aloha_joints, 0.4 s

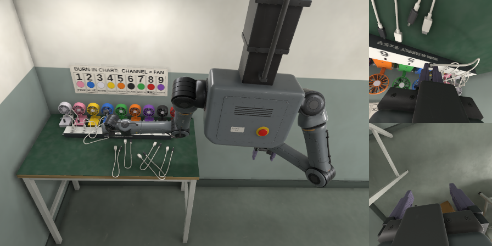R joints -25 26 -33 127 70 -97 -30, 219 -234 61, 0 0 -100, 0 -100 0, 94. L joints 26 -4 93 95 -20 -73 125, 308 677 83, 49 31 -81, -41 91 10, 11. Torso joints 533. Base. Camera -835 251 1133, 78 -1 -63, 4 -100 7
[0.458, -0.066, 1.625, 1.663, -0.353, -1.271, 2.186, 0.11, -0.431, 0.449, -0.569, 2.215, 1.226, -1.685, -0.521, 1.00, 0.533, 0.000, 0.000, 0.000]

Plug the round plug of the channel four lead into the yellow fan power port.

[0.348, 0.097, 1.421, 1.573, -0.287, -1.493, 2.187, 0.00, -0.431, 0.449, -0.569, 2.215, 1.226, -1.685, -0.521, 1.00, 0.533, 0.000, 0.000, 0.000]
